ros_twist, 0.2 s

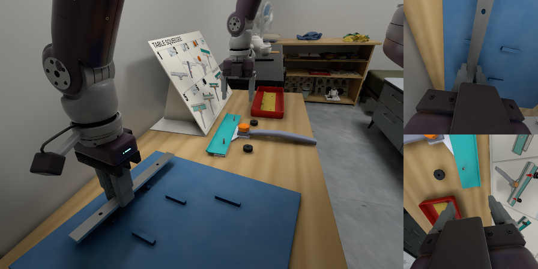R 471 -257 71, 0 0 -100, 99 14 0, 80. L 529 243 41, 1 0 -100, -100 4 -1, 21. Base. Camera 261 425 314, 40 -78 -48, -90 -44 -4

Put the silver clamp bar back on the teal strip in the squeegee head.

right_twist: {linear: {x: -0.002, y: 0.003, z: 0.000}, angular: {x: -0.01, y: 0.01, z: -0.05}}
right_gripper: {position: 0.080}
left_twist: {linear: {x: -0.076, y: -0.053, z: 0.077}, angular: {x: 0.00, y: 0.00, z: 0.13}}
left_gripper: {position: 0.011}
cmd_vel: {linear: {x: 0.000, y: 0.000}, angular: {z: 0.00}}
